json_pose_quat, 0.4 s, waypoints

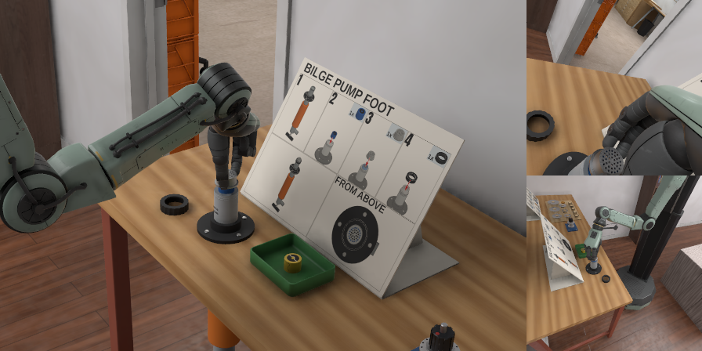R 558 -227 122, 4 1 -100, 99 17 4, 29, tips 20 31 149, 31 79 150, 8 79 150, -13 51 68. Base. Camera -750 -735 918, 82 28 -50, 33 -94 3
{"arm": {"position": [0.558, -0.227, 0.122], "rotation": [0.013, 0.645, 0.764, 0.016], "gripper": 0.029, "thumb": [0.020, 0.031, 0.149], "index": [0.031, 0.079, 0.150], "middle": [0.008, 0.079, 0.150], "ring": [-0.013, 0.051, 0.068]}, "base": [0.000, 0.000, 0.000]}

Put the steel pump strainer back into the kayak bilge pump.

{"arm": {"position": [0.559, -0.227, 0.114], "gripper": 0.014, "thumb": [0.021, 0.045, 0.146], "index": [0.030, 0.073, 0.148], "middle": [0.008, 0.072, 0.148], "ring": [-0.013, 0.051, 0.067]}}
